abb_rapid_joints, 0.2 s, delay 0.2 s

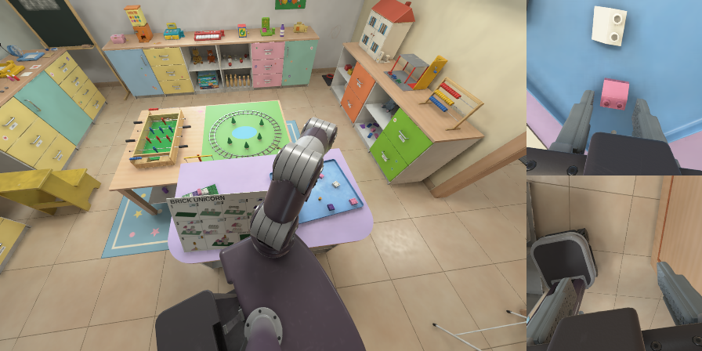R joints 43 19 26 104 0 31 -43, 323 -432 1031, 0 0 -100, 0 -100 0, 94. L joints 35 37 53 88 3 2 1, 304 359 828, 0 0 -100, 62 -78 0, 46. Torso joints 808. Base. Head 65 56. Camera -28 64 1672, 24 51 -83, 91 -42 0
T_ROB_R: MoveAbsJ [43.0,19.0,26.0,104.0,0.0,31.1,-43.0], vmax, fine, tool0;
T_ROB_R: g_MoveTo 94.0;
T_ROB_L: MoveAbsJ [35.2,37.4,53.1,87.7,2.7,2.1,0.7], vmax, fine, tool0;
T_ROB_L: g_MoveTo 45.7;
Set_torso [807.9];
Set_base [0.0,0.0,0.0];
Set_head [65.0,55.9];

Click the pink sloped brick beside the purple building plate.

T_ROB_R: MoveAbsJ [42.9,19.0,26.0,104.0,0.0,31.1,-42.9], vmax, fine, tool0;
T_ROB_L: MoveAbsJ [35.2,38.3,54.1,86.1,3.9,1.8,-0.6], vmax, fine, tool0;
